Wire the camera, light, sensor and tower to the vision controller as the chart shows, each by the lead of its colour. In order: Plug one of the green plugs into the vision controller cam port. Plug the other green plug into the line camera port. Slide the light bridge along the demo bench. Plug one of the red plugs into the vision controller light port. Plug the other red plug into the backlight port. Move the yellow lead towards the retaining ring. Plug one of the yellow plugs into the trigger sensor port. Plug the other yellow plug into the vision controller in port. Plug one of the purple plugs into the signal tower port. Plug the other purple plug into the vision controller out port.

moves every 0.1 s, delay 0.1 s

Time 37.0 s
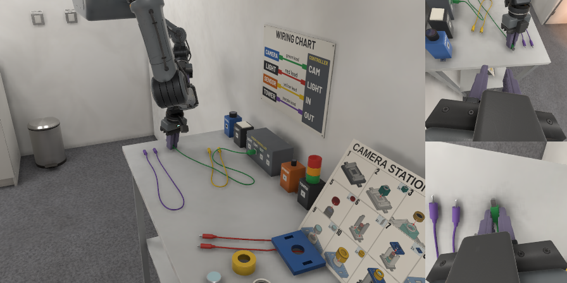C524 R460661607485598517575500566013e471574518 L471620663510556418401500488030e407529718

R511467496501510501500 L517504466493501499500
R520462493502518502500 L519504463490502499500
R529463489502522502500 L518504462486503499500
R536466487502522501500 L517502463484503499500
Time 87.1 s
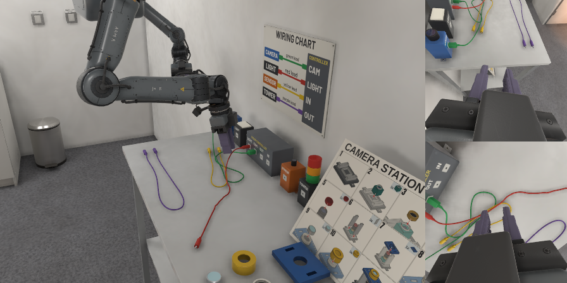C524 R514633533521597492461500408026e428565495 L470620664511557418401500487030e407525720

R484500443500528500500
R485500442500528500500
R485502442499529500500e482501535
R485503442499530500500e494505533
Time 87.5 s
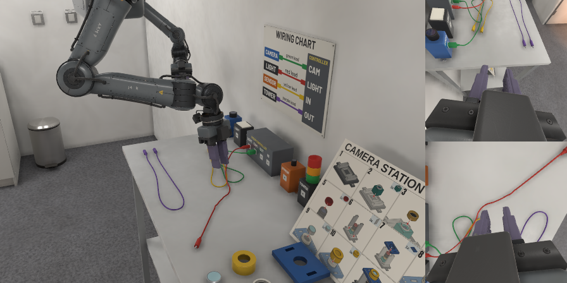C524 R506633505514597483422500437026e410563513 L470620664511557418401500487030e407525720

R485502442500531500500e504510536
R484504445500532500500
R484505448500533500500
R485507451500534500500
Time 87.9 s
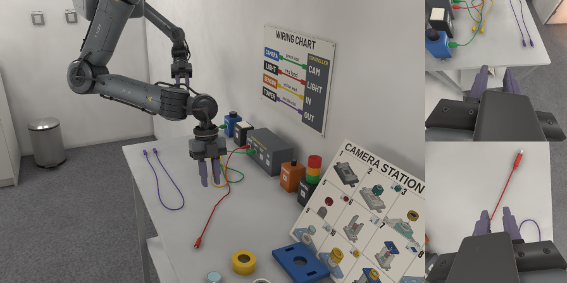C524 R499635483506598479403501475026e412567525 L470620664511557418401500487030e407525720

R487508456500534500500
R490514461500527500500e519508490
R491521464499517500500e514505481
R494525473499509501500e507502481
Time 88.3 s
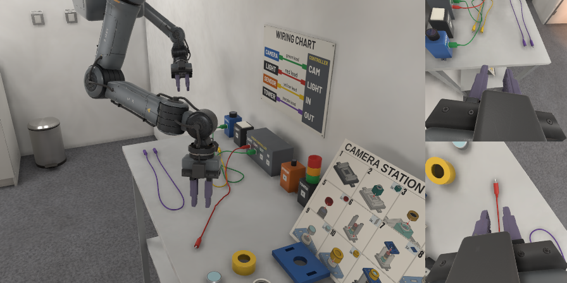C524 R492641463496598479402501521026e424572527 L470620664511557418401500487030e407525720

R498525488e503500485
R500518498e499498489
Re498499495
hold
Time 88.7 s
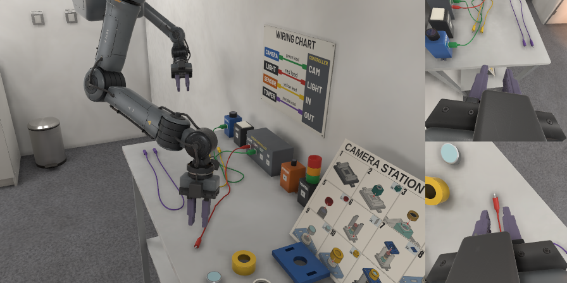C524 R491649459495598478403500524026e424572522 L470620664511557418401500487030e407525720

R501500501
hold
R500506499
R500515497500501499500
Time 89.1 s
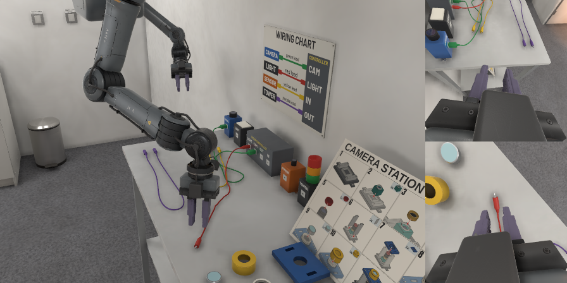C524 R491649460495598478403500524026e424572522 L470620664511557418401500487030e407525720

R500522497500502499500
R500526499
R500523499
R500517500
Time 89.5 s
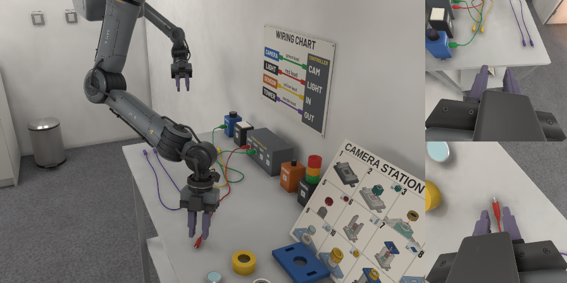C524 R491659459495598479403501526026e425572519 L470620664511557418401500487030e407525720

R500510500
hold
hold
R500500500501500500474
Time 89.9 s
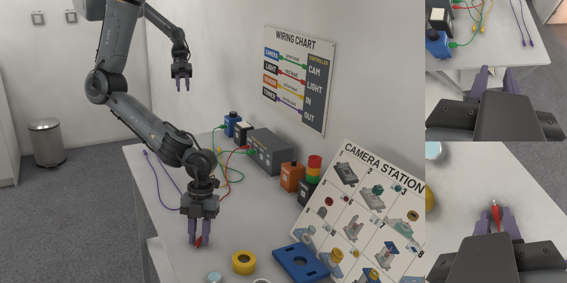C524 R491663458495598479403501526026e427572517 L470620664511557418401500487030e407525720

hold
hold
hold
hold
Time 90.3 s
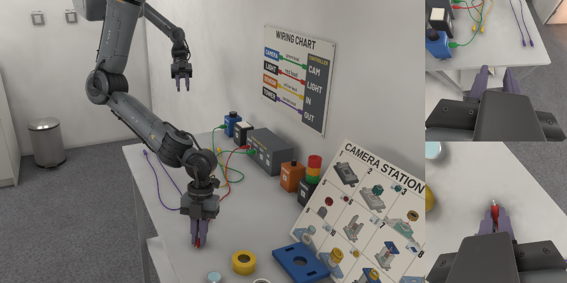C524 R491663458495598479403501526012e427572517 L470620664511557418401500487030e407525720

hold
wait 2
R500487504500498500500
R501475510500493500500
R502476522500482500500e478492504
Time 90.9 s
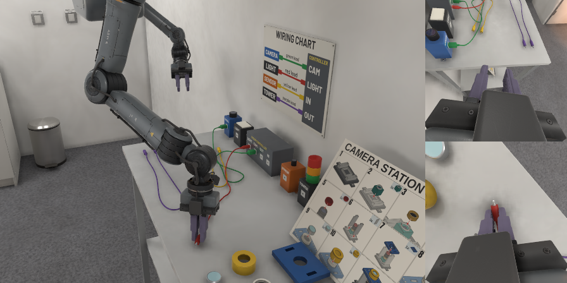C524 R491659460496598479403501523012e426572518 L470620664511557418401500487030e407525720

R504483535500472500500e471487498
R505488546500468500500e469484494
R506491555500468500500e471483489
R506493559500471500500e476482481
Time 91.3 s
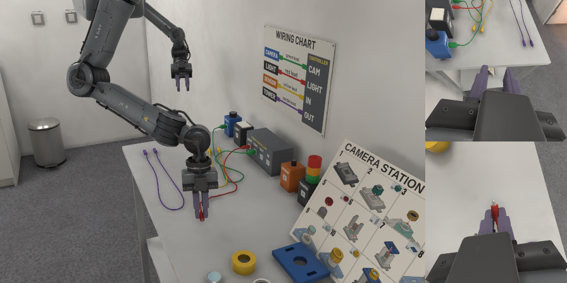C524 R493652476504598478402501482012e414567518 L470620664511557418401500487030e407525720

R506495559500474500500
R506496560500476500500
R506496560501478500500
R506497560501479500500
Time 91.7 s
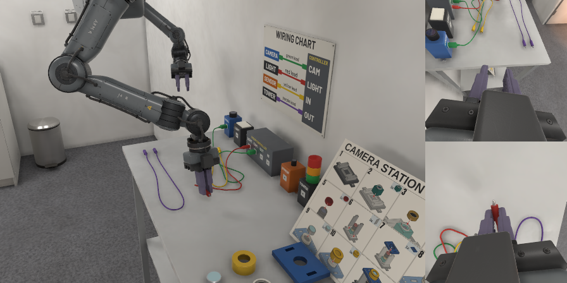C524 R496649502512597481416500446012e407559507 L470620664511557418401500487030e407525720

R506498560500480500500e527499463
R505498560500480500500e538503466
R505498561501480500500e544508476
R505498561501481501500
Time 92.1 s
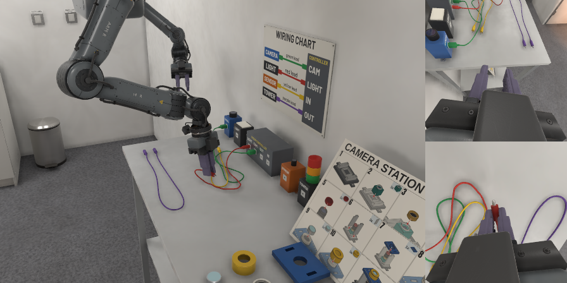C524 R499648528518597486436500423012e418559491 L470620664511557418401500487030e407525720

R505498560500481501500
R505499561500480500500
R506499560500479500500
R506499560501479501500
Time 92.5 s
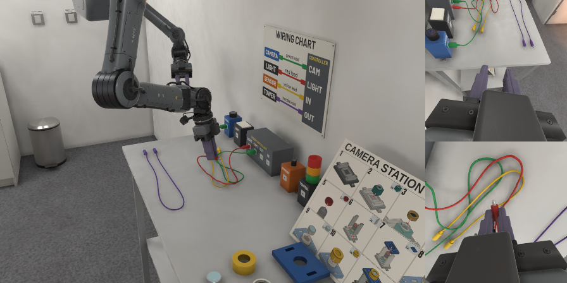C524 R502647555521597491462500408012e441565488 L470620664511557418401500487030e407525720

R506500561501478501500
R506501561500476500500
R509501560500474500500
R511501559501471501500
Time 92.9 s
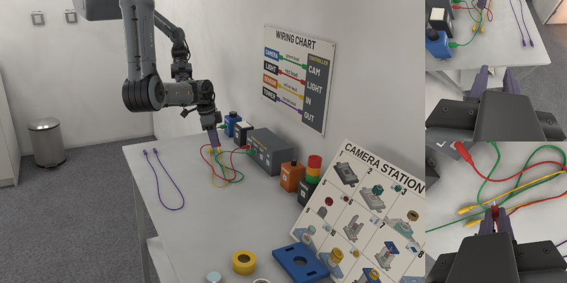C524 R505648581523597498496499400012e456572500 L470620664511557418401500487030e407525720

R512503558501470501500
R516507548500477500500
R520509537500487500500
R519509523501494500500
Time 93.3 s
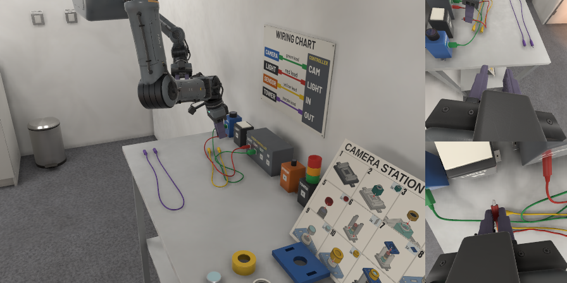C524 R512650604521598506534499406012e463576518 L470620664511557418401500487030e407525720

R515508512
R509505504
R503502501
hold
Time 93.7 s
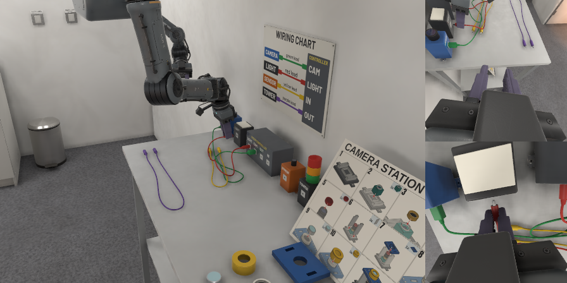C524 R517653609520598508537500407012e466576527 L470620664511557418401500487030e407525720

hold
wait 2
R501500500
R504500500
R506500501
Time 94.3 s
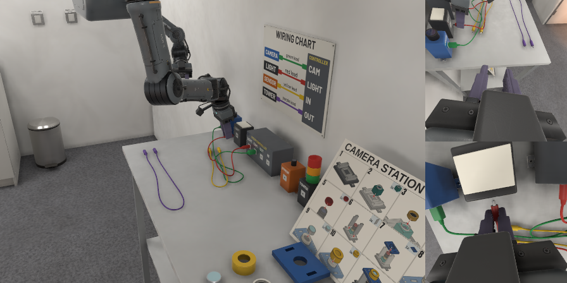C524 R518653609521598508536500407012e466576526 L470620664511557418401500487030e407525720

R506500502
R505500502
R505499502
R506499502
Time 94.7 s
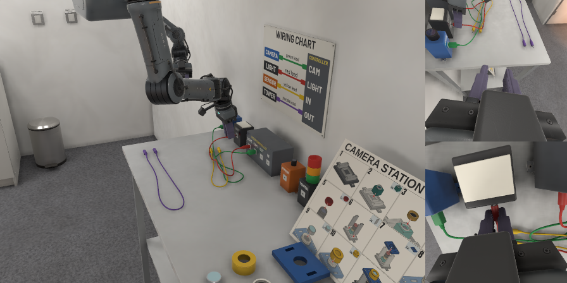C524 R520653609520598508536500407012e467576528 L470620664511557418401500487030e407525720

R505499502
hold
hold
R506498502
R508498503
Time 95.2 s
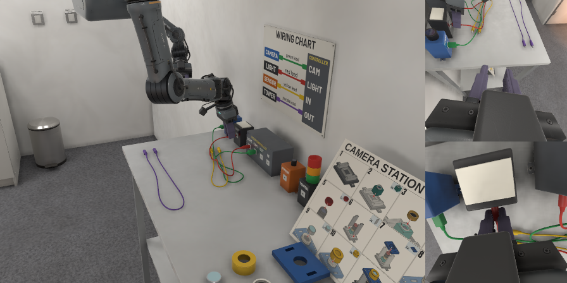C524 R520653610520598508537500407012e467576529 L470620664511557418401500487030e407525720

R510497504
R512496505
R514496505
R515496506
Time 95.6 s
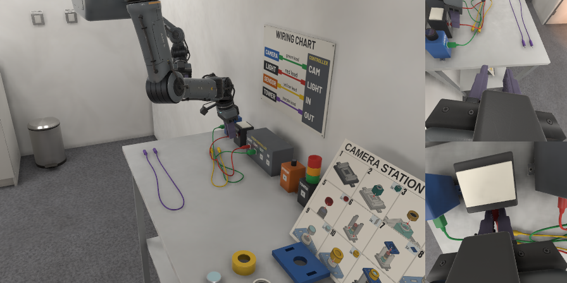C524 R521653610519598507537500407012e468576530 L469620664511557418401500487030e407525720

hold
hold
R508497503
R505498502
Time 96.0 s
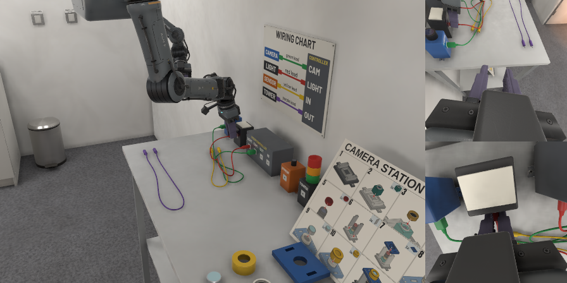C524 R522653610518598507537500407012e468576531 L469620664511557418401500487030e407525720

R502499500
R499500500
R499500499
hold
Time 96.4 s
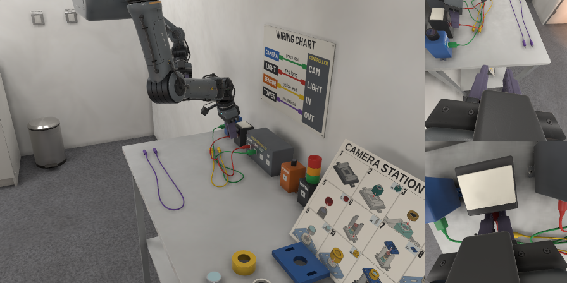C524 R522653610520598508536500407012e468576529 L470620664511557418401500487030e407525720

hold
R499500499500500500514
hold
hold
hold
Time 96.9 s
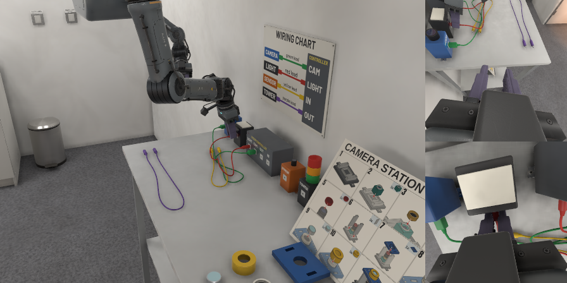C524 R522653610521597508537500407012e468576529 L470620664511557418401500487030e407525720

hold
hold
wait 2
R495487498500499500500
R490475496500495500500
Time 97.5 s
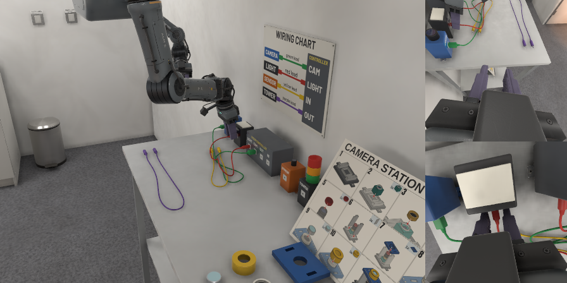C524 R522653610520598508537500407026e467576528 L470620664511557418401500487030e407525720

R486475494499483500500
R485481492499472500500e490500483
R484488490500467500500e487500484
R482494488500466500500
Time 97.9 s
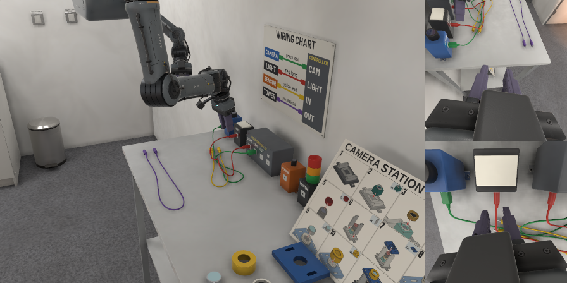C524 R515643607518597514563500422026e462576520 L470620664511557418401500487030e407525720

R480499486500466501500
R481501486500466501500
R482503486500466500500
R483505487500466500500
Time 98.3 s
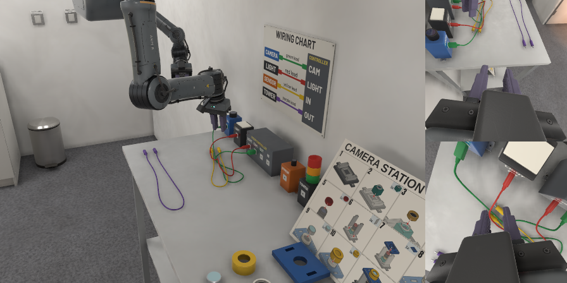C524 R508642602509598520591500458026e457576517 L470620664511557418401500487030e407525720

R486507489499468501500
R490508493499473501500
R494512495500482500500
R495516496500490500500
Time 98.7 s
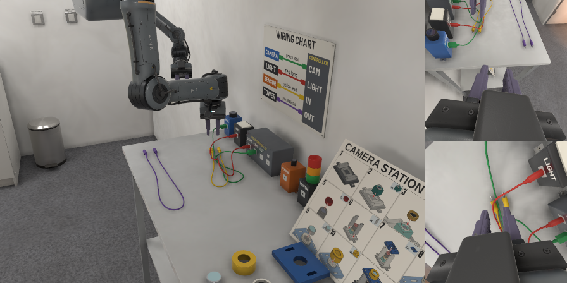C524 R502644597499598522600500504026e458576516 L470620664511557418401500487030e407525720

R498511498500496500500
hold
R500500500
hold
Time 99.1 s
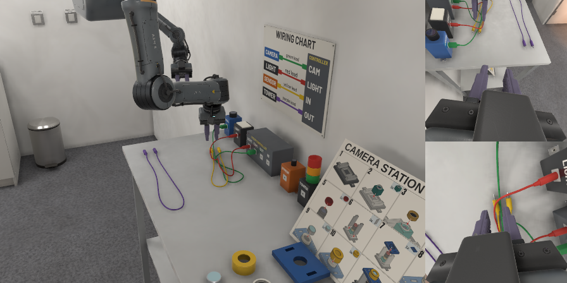C524 R501649597497598522599500514026e461575514 L470620664511557418401500487030e407525720

hold
hold
R500493496499505500500
R501487490498512500500
R503489481497522500500
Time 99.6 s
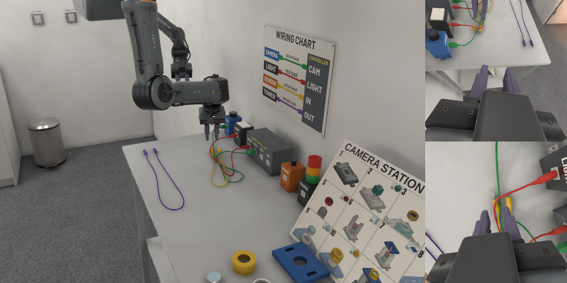C524 R501647595499598521600500508026e458575513 L470620664511557418401500487030e407525720

R504494472496530501500
R505497462495533501500
R506499454495533501500
R507501446496533501500
